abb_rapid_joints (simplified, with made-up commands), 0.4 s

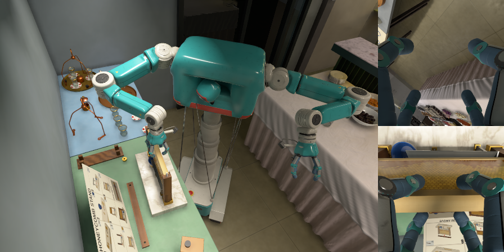R joints 67 53 -70 117 78 -86 85, 393 -189 258, 4 0 -100, 99 -14 4, 52, tips 0 -33 123, 32 0 123, 0 32 123, -32 0 123. L joints 25 89 -17 133 -119 84 -91, 418 431 382, 53 22 -82, -64 -54 -55, 82, tips 0 48 123, 48 0 123, 0 -47 123, -48 0 123. Torso joints 496. Base. Camera 1057 110 1160, -68 -16 -71, -27 96 4
T_ROB_R: MoveAbsJ [67.4,53.2,-70.1,117.4,77.6,-86.4,85.4], v10, fine, tool0;
T_ROB_R: g_MoveTo 52.0;
T_ROB_R: Set_thumb [0.0,-33.2,122.6];
T_ROB_R: Set_index [32.1,0.0,123.2];
T_ROB_R: Set_middle [0.0,32.2,123.1];
T_ROB_R: Set_ring [-32.2,0.0,122.9];
T_ROB_L: MoveAbsJ [24.8,89.3,-16.9,133.1,-118.7,83.7,-91.5], v10, fine, tool0;
T_ROB_L: g_MoveTo 81.5;
T_ROB_L: Set_thumb [0.0,47.6,123.2];
T_ROB_L: Set_index [47.8,0.0,123.3];
T_ROB_L: Set_middle [0.0,-47.3,123.0];
T_ROB_L: Set_ring [-47.5,0.0,123.0];
Set_torso [495.9];
Set_base [0.0,0.0,0.0];

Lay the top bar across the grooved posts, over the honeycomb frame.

T_ROB_R: MoveAbsJ [67.7,53.4,-69.8,117.4,78.1,-86.7,85.3], v10, fine, tool0;
T_ROB_R: g_MoveTo 51.6;
T_ROB_R: Set_thumb [0.0,-32.3,122.6];
T_ROB_R: Set_index [32.2,0.0,123.2];
T_ROB_R: Set_middle [0.0,33.1,123.1];
T_ROB_R: Set_ring [-33.1,0.0,122.8];
T_ROB_L: g_MoveTo 81.7;
T_ROB_L: Set_thumb [0.0,47.8,123.2];
T_ROB_L: Set_index [48.5,0.0,123.2];
T_ROB_L: Set_middle [0.0,-48.0,123.0];
T_ROB_L: Set_ring [-47.8,0.0,123.0];
